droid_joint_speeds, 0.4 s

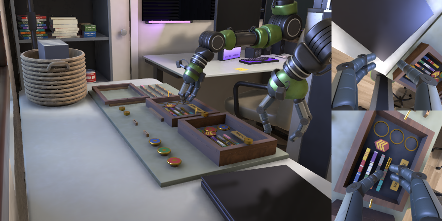R joints 23 -20 109 0 -53 145, 349 -390 827, -12 -34 -93, -99 -5 15, 13, tips 0 -16 145, 12 14 146, -12 15 146. L joints -10 16 82 39 -87 106, 564 66 889, -1 0 -100, 8 -100 0, 47, tips 0 32 145, 12 -32 147, -12 -32 147. Torso joints 713. Base. Camera 1313 333 1196, -72 -61 -33, -66 75 2

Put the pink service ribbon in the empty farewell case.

[0.70, 0.12, -0.06, 0.33, -0.13, -0.88, 0.90, 0.000, 0.000, 0.000, 0.000, 0.000, 0.000, 0.000, 0.000, 0.000, 0.00, 0.00, 0.00, 0.00, 0.00, 0.00, 0.63, 0.000, 0.000, 0.000, 0.000, 0.000, 0.000, 0.000, 0.000, 0.000, 0.000, 0.000, 0.000, 0.000]
